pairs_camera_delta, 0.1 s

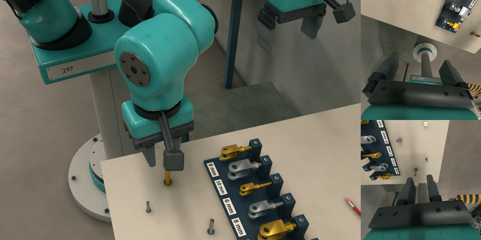R -34 49 630, 0 70 71, -91 30 -30, 28. L 207 -164 748, 0 71 71, -91 30 -30, 94. Camera 1497, 0 -71 -71

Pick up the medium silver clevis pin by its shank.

R: position x=+41 y=+32 z=+7 rotation rx=-0.2 ry=+0.1 rz=-0.1 | L: position x=+0 y=+0 z=+0
